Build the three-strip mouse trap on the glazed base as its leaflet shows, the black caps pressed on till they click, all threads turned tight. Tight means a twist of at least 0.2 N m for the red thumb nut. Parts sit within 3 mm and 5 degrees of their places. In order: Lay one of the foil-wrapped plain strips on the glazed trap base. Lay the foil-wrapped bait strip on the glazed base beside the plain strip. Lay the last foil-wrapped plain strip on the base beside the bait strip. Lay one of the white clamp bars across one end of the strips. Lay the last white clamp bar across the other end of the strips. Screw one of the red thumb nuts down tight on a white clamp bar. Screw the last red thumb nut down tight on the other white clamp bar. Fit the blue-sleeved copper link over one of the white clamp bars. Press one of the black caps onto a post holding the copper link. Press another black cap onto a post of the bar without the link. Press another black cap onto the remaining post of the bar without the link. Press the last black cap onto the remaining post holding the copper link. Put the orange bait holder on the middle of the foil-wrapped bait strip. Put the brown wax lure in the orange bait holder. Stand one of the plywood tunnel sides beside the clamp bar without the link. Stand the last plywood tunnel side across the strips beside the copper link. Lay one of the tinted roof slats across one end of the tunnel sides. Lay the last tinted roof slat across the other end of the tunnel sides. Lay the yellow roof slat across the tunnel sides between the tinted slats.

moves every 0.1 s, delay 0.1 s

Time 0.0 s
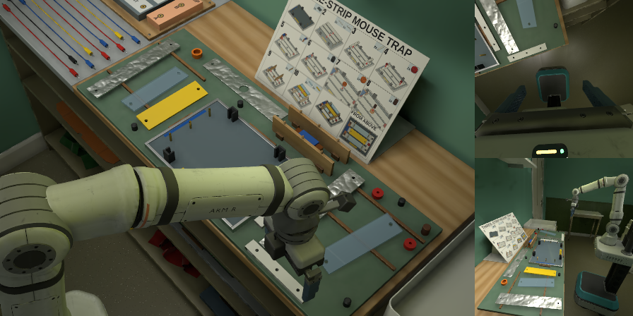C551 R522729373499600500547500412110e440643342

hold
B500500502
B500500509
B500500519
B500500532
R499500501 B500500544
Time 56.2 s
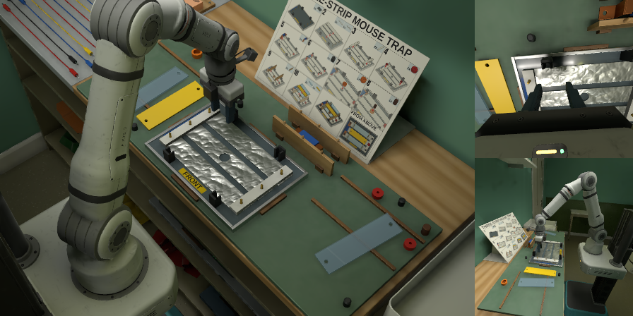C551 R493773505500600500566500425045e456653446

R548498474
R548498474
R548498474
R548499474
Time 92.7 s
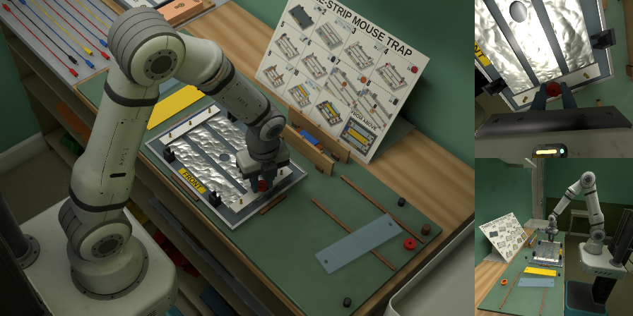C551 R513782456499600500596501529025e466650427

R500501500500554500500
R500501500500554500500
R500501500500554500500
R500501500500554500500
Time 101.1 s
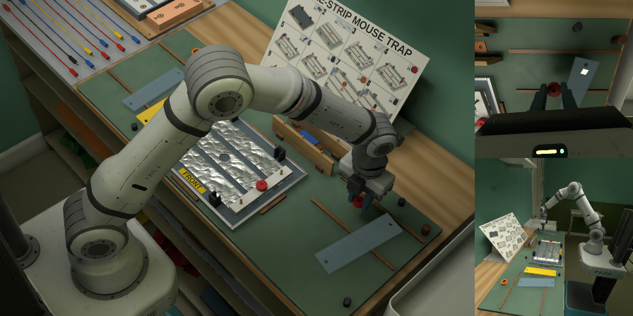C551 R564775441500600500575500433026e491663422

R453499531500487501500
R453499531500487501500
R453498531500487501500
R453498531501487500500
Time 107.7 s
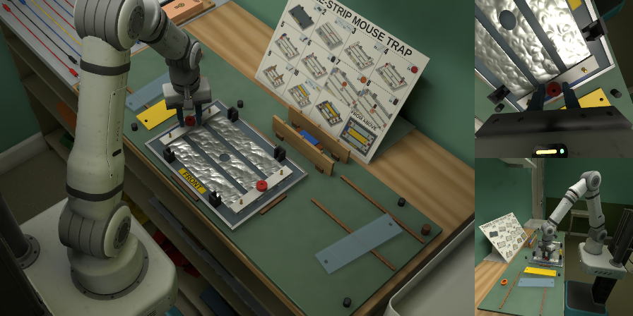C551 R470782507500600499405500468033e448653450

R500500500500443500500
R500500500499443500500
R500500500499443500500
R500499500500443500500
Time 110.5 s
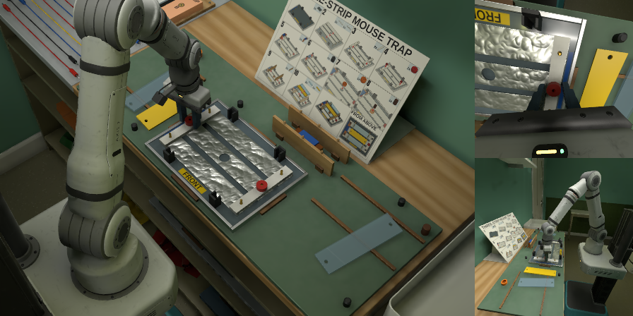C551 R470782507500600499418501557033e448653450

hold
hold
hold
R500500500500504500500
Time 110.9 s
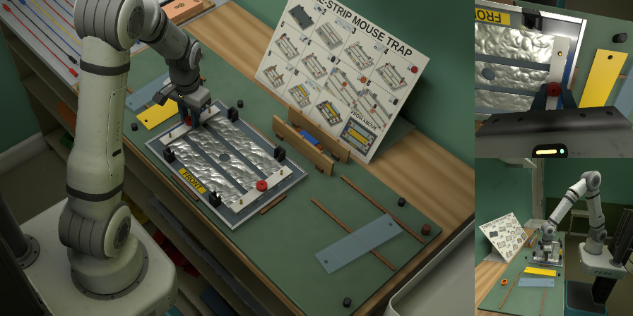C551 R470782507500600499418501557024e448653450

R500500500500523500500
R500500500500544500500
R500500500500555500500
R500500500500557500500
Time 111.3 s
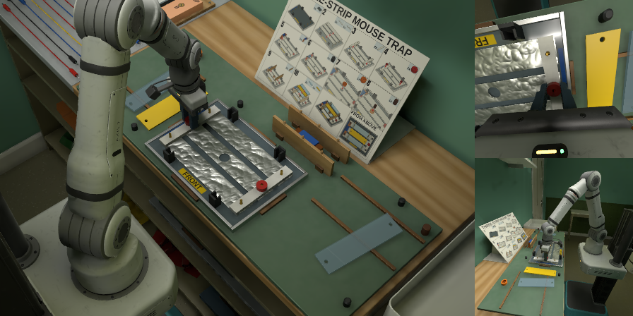C551 R470782507500600499449501586024e448653450

R500500500500557500500
R500500500500557500500
R500500500500557500500
R500500500501557500500
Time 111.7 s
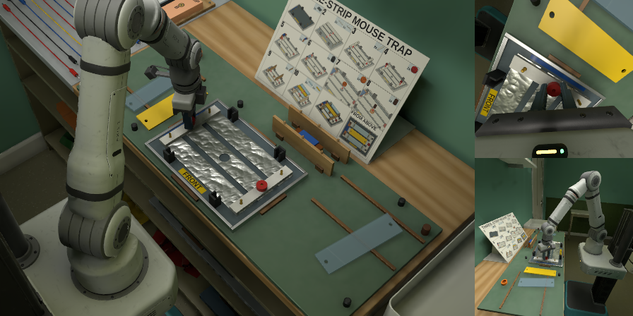C551 R470782507500600499528501596024e448653450

R500500500501557500500
R500500500500557500500
R500500500500557499500
R500500500500557499500
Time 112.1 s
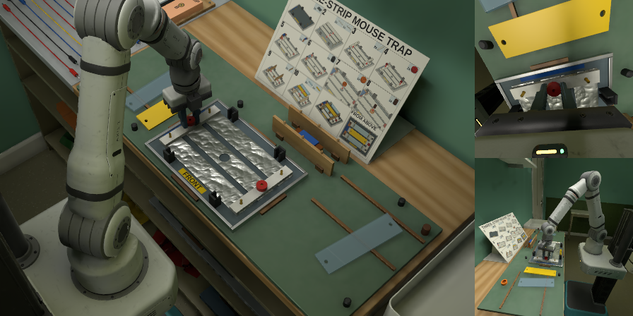C551 R470782507500600499589501545024e448653450

R500500500500557500500
R500500500500557500500
R500500500500557499500
R500500500500557499500
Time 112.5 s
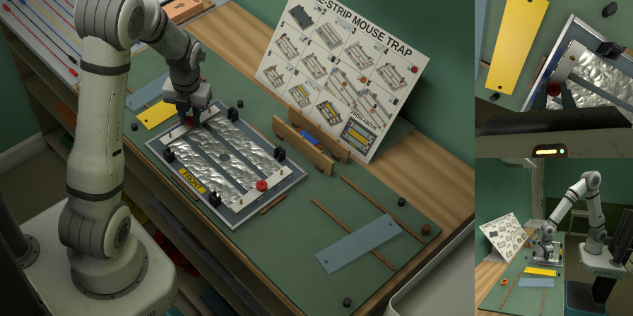C551 R470782507500600499594500465024e448653450

R500500500500557499500
R500500500500557499500
R500500500500557500500
R500500500500557500500
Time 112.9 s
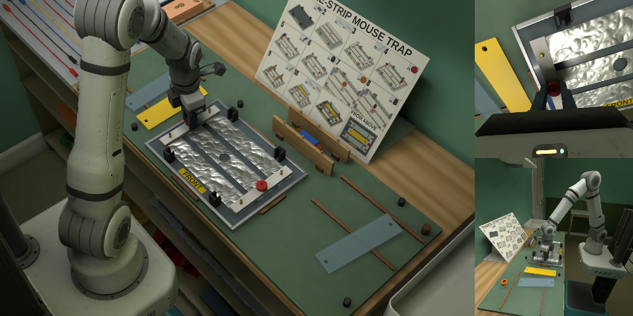C551 R470782507500600499538499408024e448653450

R500500500500557499500
R500500500500557499500
R500500500500557500500
R500500500501557500500
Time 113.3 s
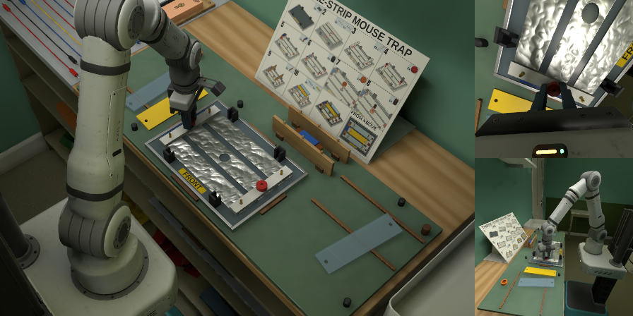C551 R470782507500600499458499409024e448653450

R500500500501557499500
R500500500500557499500
R500500500500557500500
R500500500500553499500
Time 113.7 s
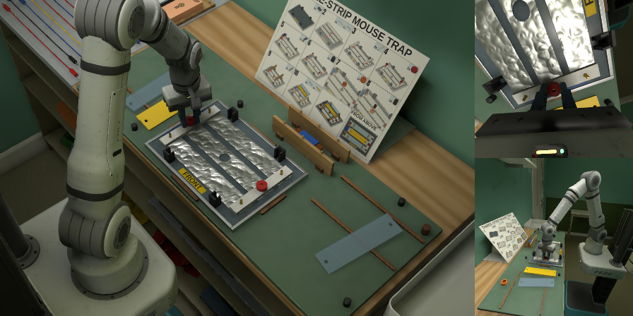C551 R470782507500600499405500469024e448653451

R500500500500534499500
R500500500500514500500
hold
hold
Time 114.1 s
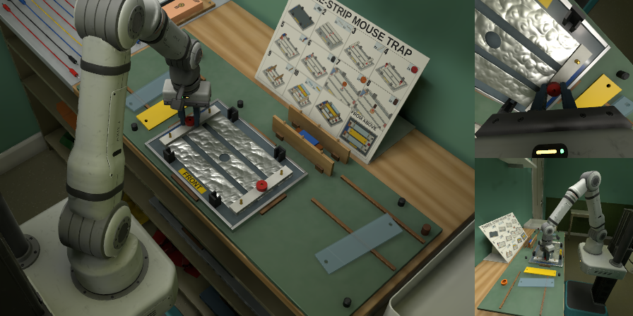C551 R470782507500600499400500510024e448653451

R500500500500499500510
R500500500500499500508
hold
hold
R500500500500497500500
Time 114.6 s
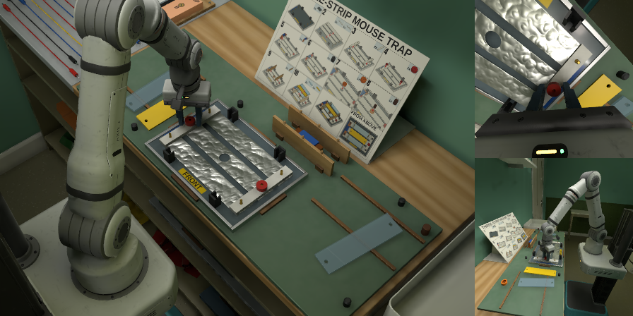C551 R470782507500600499400500509033e448654451

R500500500500478500500
R500500500500456500500
R500499500500445500500
R500499500500443500500
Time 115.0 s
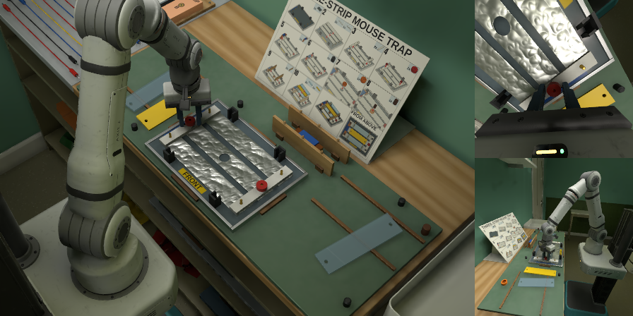C551 R470782507500600499402500478032e448654451

R500500500500443500500
R500500500500443500500
R500500500500443500500
R500499500500443500500
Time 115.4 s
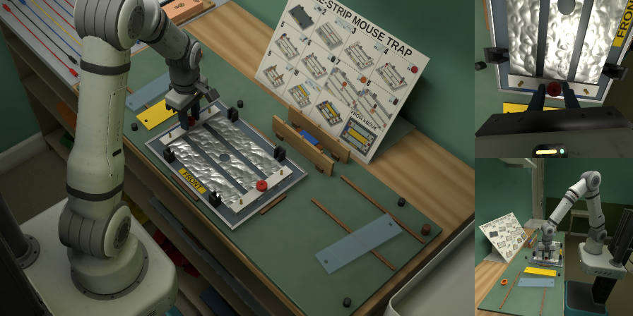C551 R470782507500600499450500414032e448653450

R500500499500443500500
R500500499500443500500
R500500500499443500500
R500499500499443500500
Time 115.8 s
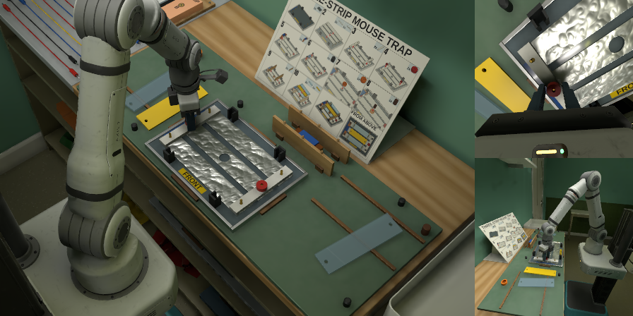C551 R470782507500600500529500404032e448653450

R500500500500443500500
R500500500500444500500
R500500500500444500500
R499500500499443500500
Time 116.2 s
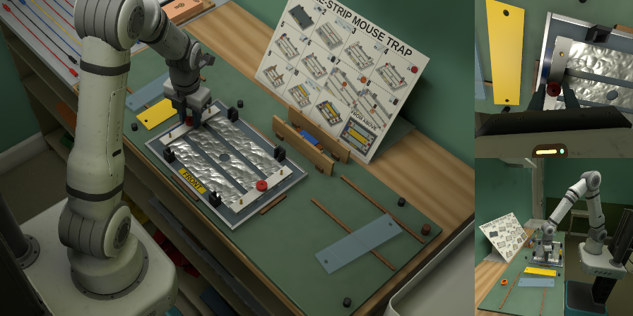C551 R470782507500600500590500456032e448653450

R500499500499443500500
R500499500500443500500
R500500500500443500500
R500500500500443500500
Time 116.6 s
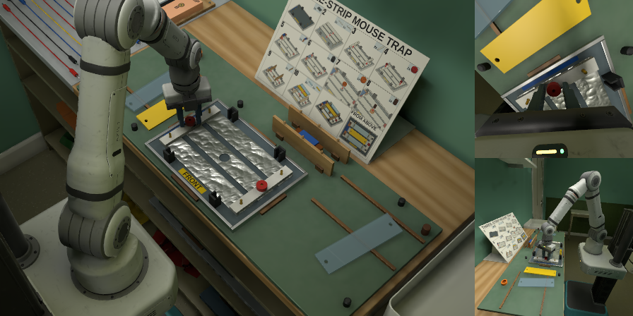C551 R470782507500600499593500536032e448653450

R500500500500443500500
R500499500500443500500
R500499499500443500500
R500500500500443500500
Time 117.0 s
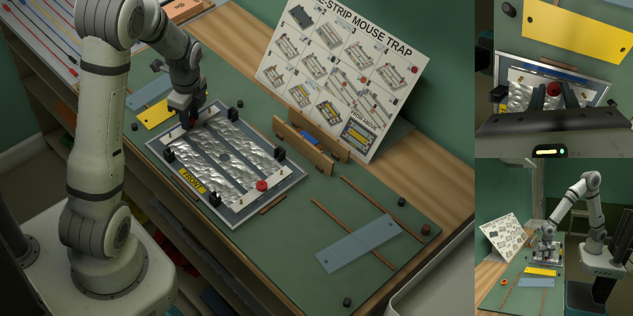C551 R470782507500600499537501593032e448653450

R500500500500443500500
R500500500500443500500
R500499500500443500500
R500500500500447500500
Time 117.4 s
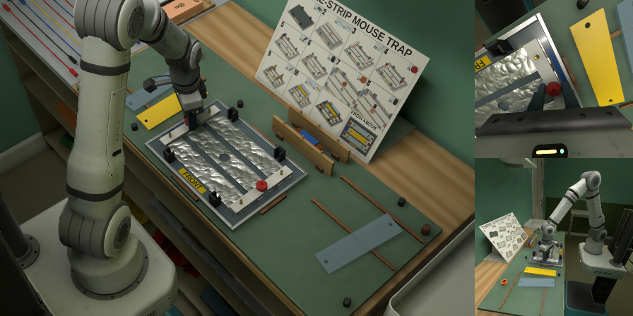C551 R470782507500600499457501590032e448653450

R500500500500466500500
R500500500500487500500
hold
R500500500500500500481
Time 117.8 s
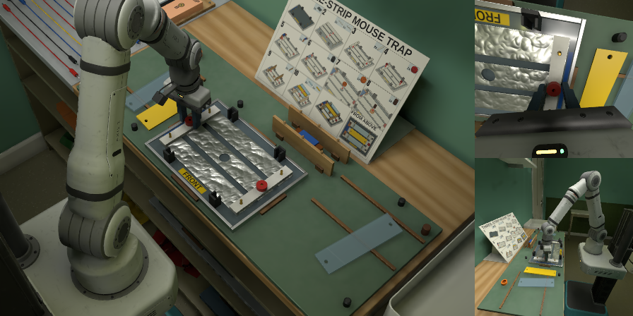C551 R470782507500600499418500558032e448653450

hold
hold
hold
R500499500500504500500
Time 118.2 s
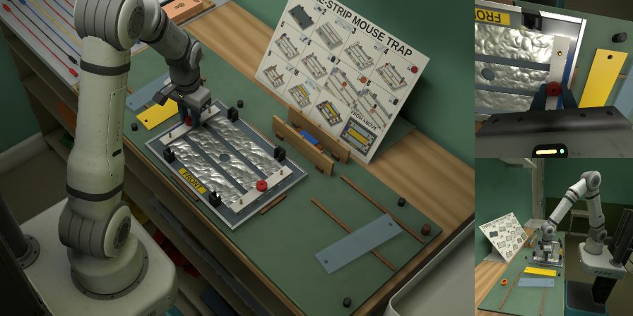C551 R470782507500600499418500558026e448653450

R500499500500523500500
R500499500500544500500
R500500500500555500500
R500500500500557500500
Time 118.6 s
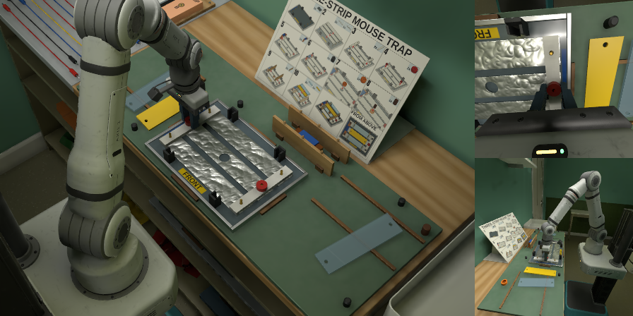C551 R470782507500600499440501580025e448653450

R500500500500557500500
R499500500500557500500
R499500500500557500500
R499500500500557500500
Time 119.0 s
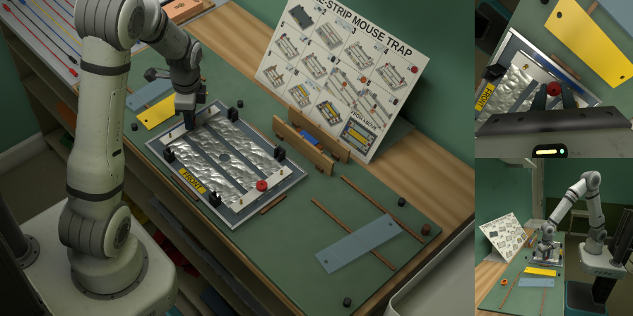C551 R470782507500600499518501598025e448653450

R500500500500557500500
R500500500500557500500
R500500500500557500500
R500500500500557500500
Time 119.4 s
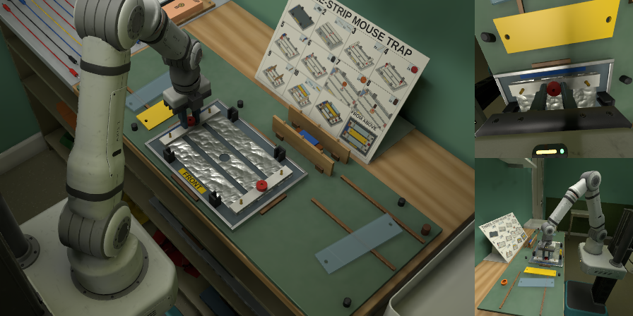C551 R470782507500600499584501554025e448653450

R500500500500557499500
R500500500500557499500
R500500501500557500500
R500500500501557500500
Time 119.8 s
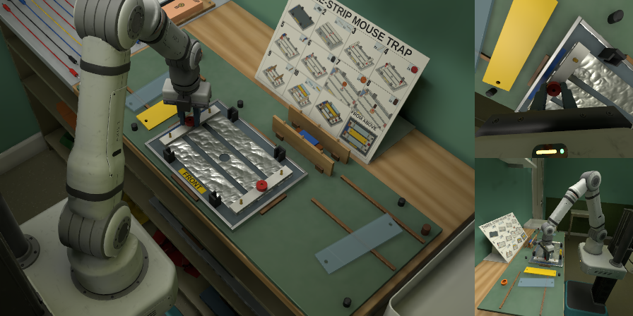C551 R470782507500600499597500475025e448653450

R500500500501557500500
R500500500500557500500
R500500500500557500500
R500500500500557500500
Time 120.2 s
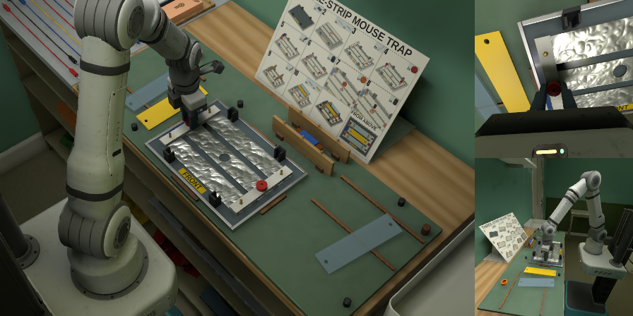C551 R470782507500600499547499412025e448653450

R500500500500557500500
R500500500500557500500
R500500500500557500500
R500500500500557500500
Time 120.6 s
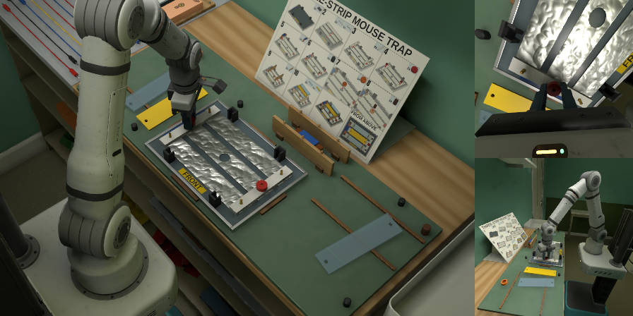C551 R470782507500600499468499405025e448653450

R500500500500557499500
R500500500500557499500
R500500500501557500500
R500500500501553500500
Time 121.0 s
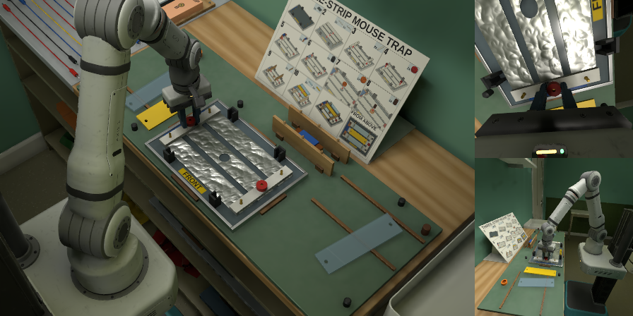C551 R470782507500600499409500459025e448653451

R500500500500534500500
R500500500500513500500
hold
hold
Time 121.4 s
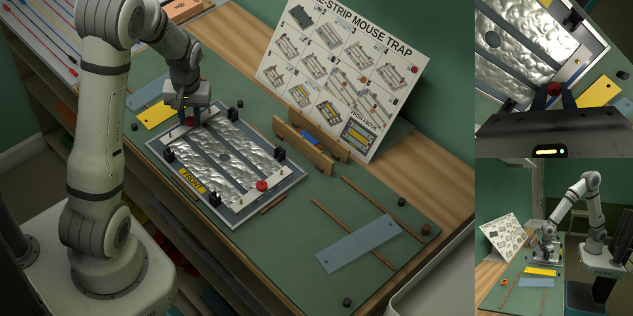C551 R470782507500600499400500509025e448653450

R500500500500500500510
R500500500500500500507
hold
hold
R500500500500488500500
